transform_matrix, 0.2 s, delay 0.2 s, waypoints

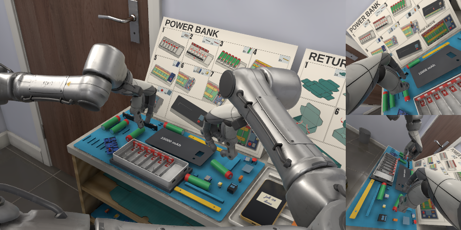R 651 -154 82, 0 0 -100, 21 98 0, 5, tips 17 36 122, 19 66 124, 7 47 80, -11 44 72. L 656 86 68, 1 0 -100, -100 -10 -1, 3, tips 16 -36 134, 17 -65 135, 7 -47 79, -11 -43 71. Base. Camera 65 -489 604, 66 53 -53, 63 -78 0
right matrix: -0.978 0.207 0.002 0.651 0.207 0.978 -0.001 -0.154 -0.003 0.000 -1.000 0.082; gripper: 0.005; thumb: 0.017 0.036 0.122; index: 0.019 0.066 0.124; middle: 0.007 0.047 0.080; ring: -0.011 0.044 0.072
left matrix: 0.097 -0.995 0.006 0.656 -0.995 -0.097 0.005 0.086 -0.004 -0.007 -1.000 0.068; gripper: 0.003; thumb: 0.016 -0.036 0.134; index: 0.017 -0.065 0.135; middle: 0.007 -0.047 0.079; ring: -0.011 -0.043 0.071
base: 0.000 0.000 0.000

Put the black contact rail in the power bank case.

right matrix: -0.978 0.206 0.002 0.651 0.206 0.978 -0.001 -0.154 -0.003 -0.001 -1.000 0.082; gripper: 0.004; index: 0.019 0.065 0.124; ring: -0.010 0.043 0.072
left matrix: 0.088 -0.990 -0.106 0.700 -0.996 -0.088 -0.006 0.151 -0.004 0.106 -0.994 0.060; thumb: 0.017 -0.037 0.134; index: 0.018 -0.065 0.135
